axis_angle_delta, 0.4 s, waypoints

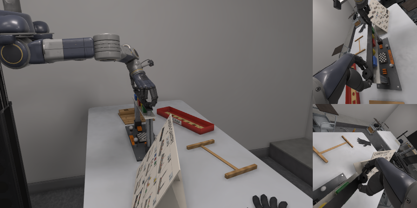R 559 -86 1022, 0 0 -100, 42 -91 1, 40, tips 14 19 124, 24 74 125, 6 74 126, -10 42 57, -22 41 52. L 559 263 1021, 0 1 -100, -42 91 1, 39, tips 15 -19 124, 24 -73 125, 6 -74 125, -10 -41 57, -22 -41 52. Base. Camera 338 -1142 1340, 23 93 -29, 97 -24 -2

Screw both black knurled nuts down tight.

right position: -0.1 -0.1 0.0; rotation: 0.00 0.01 1.00 38.3; gripper: 4.4; thumb: 0.0 -0.2 0.0; index: 0.0 0.2 0.0; middle: 0.0 0.2 0.0; ring: 0.0 -0.1 0.7; little: 0.1 -0.2 0.5
left position: -0.1 -0.1 0.1; rotation: -0.01 -0.01 1.00 38.1; gripper: 4.4; thumb: 0.0 0.2 0.0; index: 0.0 -0.4 0.0; middle: 0.0 -0.2 0.0; ring: 0.0 0.1 0.6; little: 0.1 0.1 0.5
base: 0.0 0.0 0.0
